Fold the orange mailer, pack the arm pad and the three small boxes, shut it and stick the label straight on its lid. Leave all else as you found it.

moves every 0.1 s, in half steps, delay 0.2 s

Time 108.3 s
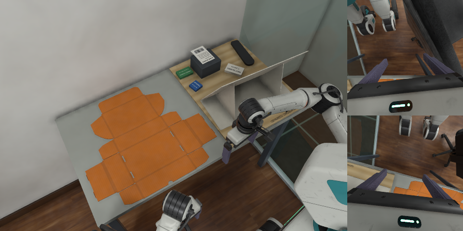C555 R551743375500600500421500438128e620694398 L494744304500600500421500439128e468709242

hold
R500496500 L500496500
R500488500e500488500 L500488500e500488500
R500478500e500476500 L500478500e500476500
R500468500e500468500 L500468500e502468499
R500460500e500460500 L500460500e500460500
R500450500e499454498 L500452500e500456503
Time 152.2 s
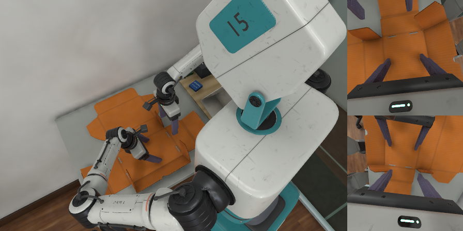C555 R481750417501600500450501587090e545658445 L466775394540589524550500414105e433690307

R458546567
R476570536
R493584507
R500558497
hold
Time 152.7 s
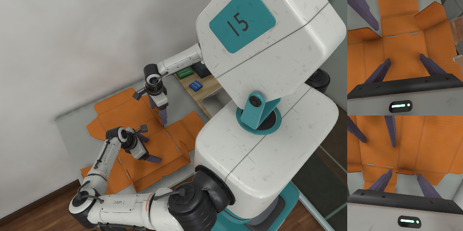C555 R472765430501600499450501587090e540669440 L466775394540589524550500414105e433690307

hold
hold
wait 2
R499504501
hold
R497504500
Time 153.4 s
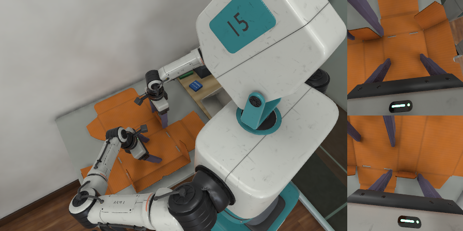C555 R472767430500600500450500587090e540670440 L466775394540589524550500414105e433690307

hold
hold
hold
R502500496
R505496490500498500500
R507486487501498501500
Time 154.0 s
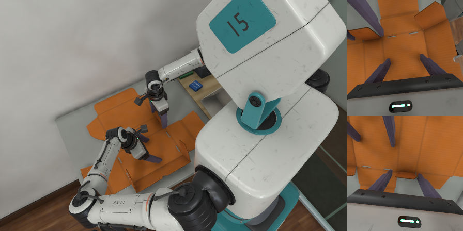C555 R472767430500600500450500587090e540670440 L466775394540589524550500414105e433690307

R509476483501500501496
R514474474503500500500
R517472468503500500476e504468507
R519478465503500500500
R521486461500500500490 L502528493499500501514
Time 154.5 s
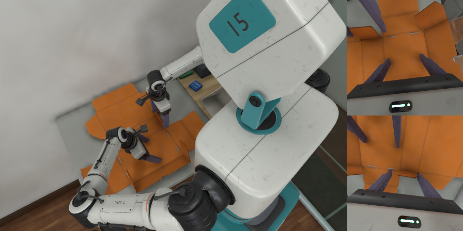C555 R474760426497600505450494586073e543663443 L466775394540589523550500413105e433689308

R524498461497498497485
R525508460497500497480
R528518457499500496500
R531526457499500496500 L502528493497500503492
R531534457
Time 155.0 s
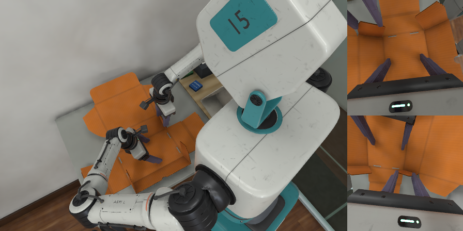C555 R478754418493599510450488586047e544658444 L466775394540589524550501413118e433689308

R528540463
R520540478
R514538495
R511536503495500494500
L500528497
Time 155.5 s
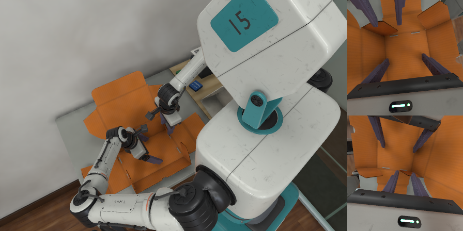C555 R482755410492599511450486586045e543658443 L466775393539589523550501414105e433689308

hold
hold
R510526496
R510520485
R509520480
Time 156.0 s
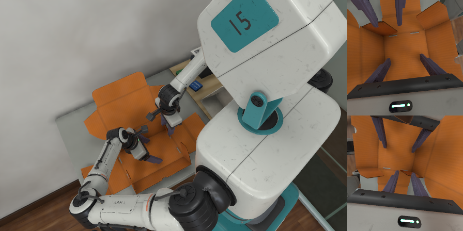C555 R482755409492599511450486585045e543658443 L466775393539589523550500414105e433689308

R509520483 L497524497
R507516490 L490510493500504500500
L476492484499504501482
L450476462
L436460450498502504480
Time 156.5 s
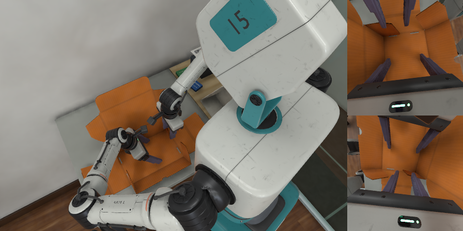C555 R484757406493599510450488586045e542659442 L464774391540589522549500413105e433689306

L446444446494502511500
L462428451490502518500e477442464
L468428448485502525500e480440472
L468438442482500528500e485446473
L467452438482500528500
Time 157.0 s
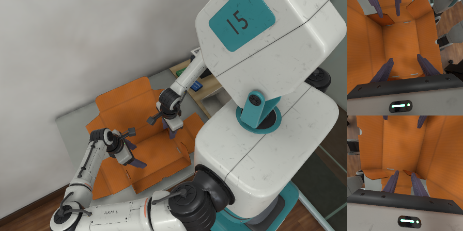C555 R484757406493599510450488586045e542659442 L451758377527595516548501412085e427676293

L467470438482500528500
L469496441482500528500
L473518451485500522500
L484524474491500514500
L493524496
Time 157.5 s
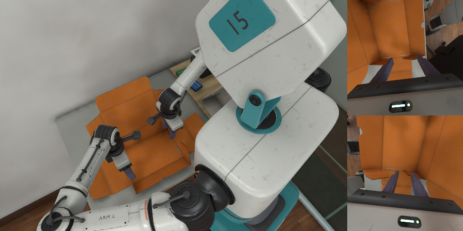C555 R484757406494599510450488586045e542659442 L442752361502600502549501413085e426669288

L491512517
L485502528
L482504533
L482506533
L482508533
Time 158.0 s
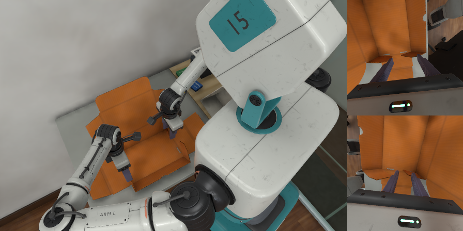C555 R484757406493599510450488586045e542659442 L439754365500600499549499413085e426670293

L482512533
L482514533
L484516529
L488516519
L494516511
